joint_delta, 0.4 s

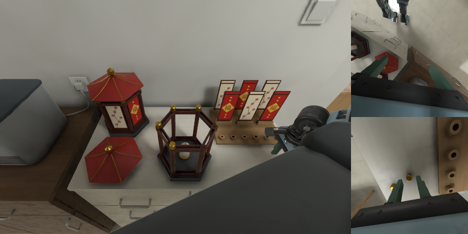R joints 75 101 -96 120 -102 60 -46, 240 -515 40, 0 0 -100, 92 -38 0, 35. L joints 124 56 -75 132 -56 105 -97, 270 226 372, 0 0 -100, 0 100 0, 110. Torso joints 502. Base. Head -23 46. Camera 109 -31 578, 64 -27 -72, -39 -92 0

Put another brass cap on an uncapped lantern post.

R481477481482480467519500 B500500500 E501500
